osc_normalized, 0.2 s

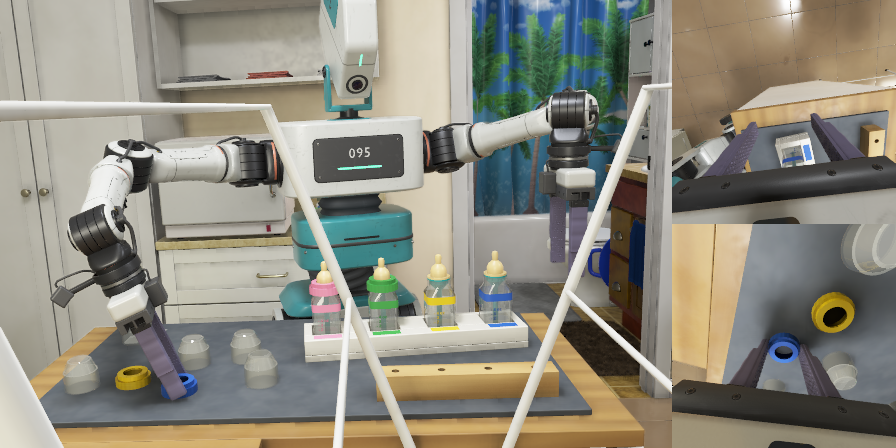R 545 -408 887, 0 34 -94, -100 1 0, 52. L 535 260 1001, 0 0 -100, 96 -26 0, 90. Base. Camera 1483 -352 1285, -96 21 -18, 22 97 -5

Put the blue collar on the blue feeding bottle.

[-0.001, 0.039, 0.073, 0.000, 0.000, 0.000, 0.23, 0.000, 0.000, 0.000, 0.000, 0.000, 0.000, -0.41, 0.000, 0.000, 0.000]
